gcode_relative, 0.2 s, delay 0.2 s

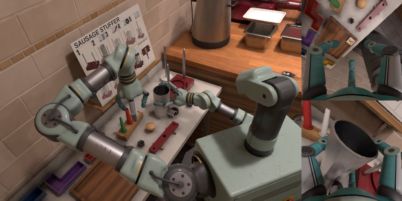R 636 63 109, 68 72 -17, 73 -69 1, 100, tips 0 -64 146, 45 28 147, -49 30 147. L 403 245 291, 0 0 -100, 32 -95 0, 69, tips 0 43 146, 37 -21 146, -37 -21 146. Base. Camera -240 324 921, 72 -17 -68, -31 -95 -10

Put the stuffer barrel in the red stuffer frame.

T1 G91 G1 X-1.7 Y-1.2 Z0.0 A0.0 B0.0 C0.0 S85.9
T1 M100 (index) 0.5 0.9 0.0
T2 G91 G1 X0.0 Y0.0 Z0.0 A0.0 B0.0 C0.0 S69.4
